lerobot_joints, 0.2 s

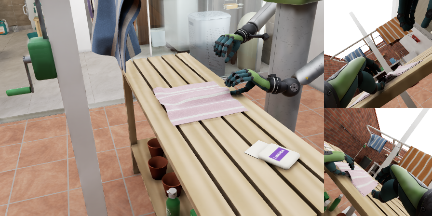R joints -62 -2 -3 123 -26 23 20, 233 -150 816, 69 13 -71, 70 11 71, 31, tips 15 24 124, 21 70 125, 4 70 126, -12 70 122, -27 72 109. L joints -28 -2 -15 88 -35 43 22, 343 -10 752, 74 -50 -45, -37 25 -89, 31, tips 15 -24 125, 21 -70 125, 4 -70 125, -12 -70 122, -27 -72 109. Camera 1156 713 1217, -50 -74 -45, -81 58 -5
{"right_j1.pos": -62.1, "right_j2.pos": -2.1, "right_j3.pos": -3.0, "right_j4.pos": 122.7, "right_j5.pos": -26.5, "right_j6.pos": 22.7, "right_j7.pos": 20.2, "right_grip.pos": 32, "right_thumb_x.pos": 15.0, "right_thumb_y.pos": 24.1, "right_thumb_z.pos": 124.3, "right_index_x.pos": 21.0, "right_index_y.pos": 69.9, "right_index_z.pos": 125.3, "right_middle_x.pos": 4.0, "right_middle_y.pos": 69.8, "right_middle_z.pos": 125.7, "right_ring_x.pos": -12.4, "right_ring_y.pos": 70.2, "right_ring_z.pos": 121.7, "right_little_x.pos": -27.2, "right_little_y.pos": 72.3, "right_little_z.pos": 109.5, "left_j1.pos": -28.2, "left_j2.pos": -1.6, "left_j3.pos": -14.5, "left_j4.pos": 87.7, "left_j5.pos": -35.0, "left_j6.pos": 43.0, "left_j7.pos": 22.4, "left_grip.pos": 32, "left_thumb_x.pos": 15.3, "left_thumb_y.pos": -24.2, "left_thumb_z.pos": 124.6, "left_index_x.pos": 21.0, "left_index_y.pos": -69.9, "left_index_z.pos": 125.4, "left_middle_x.pos": 4.1, "left_middle_y.pos": -69.9, "left_middle_z.pos": 125.2, "left_ring_x.pos": -12.5, "left_ring_y.pos": -70.1, "left_ring_z.pos": 121.6, "left_little_x.pos": -27.2, "left_little_y.pos": -72.2, "left_little_z.pos": 109.4}

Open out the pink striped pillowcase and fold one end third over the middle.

{"right_j1.pos": -62.1, "right_j2.pos": -2.1, "right_j3.pos": -3.0, "right_j4.pos": 122.7, "right_j5.pos": -26.5, "right_j6.pos": 22.6, "right_j7.pos": 20.3, "right_grip.pos": 32, "right_thumb_x.pos": 15.0, "right_thumb_y.pos": 23.9, "right_thumb_z.pos": 124.3, "right_index_x.pos": 20.9, "right_index_y.pos": 70.4, "right_index_z.pos": 125.4, "right_middle_x.pos": 4.1, "right_middle_y.pos": 69.8, "right_middle_z.pos": 125.7, "right_ring_x.pos": -12.5, "right_ring_y.pos": 70.2, "right_ring_z.pos": 121.8, "right_little_x.pos": -27.2, "right_little_y.pos": 72.3, "right_little_z.pos": 109.5, "left_j1.pos": -27.1, "left_j2.pos": -1.4, "left_j3.pos": -15.0, "left_j4.pos": 85.0, "left_j5.pos": -32.8, "left_j6.pos": 44.0, "left_j7.pos": 20.3, "left_grip.pos": 32, "left_thumb_x.pos": 15.2, "left_thumb_y.pos": -24.6, "left_thumb_z.pos": 124.3, "left_index_x.pos": 20.9, "left_index_y.pos": -69.9, "left_index_z.pos": 125.9, "left_middle_x.pos": 4.1, "left_middle_y.pos": -70.4, "left_middle_z.pos": 125.2, "left_ring_x.pos": -12.5, "left_ring_y.pos": -70.1, "left_ring_z.pos": 121.7, "left_little_x.pos": -27.2, "left_little_y.pos": -72.1, "left_little_z.pos": 109.5}
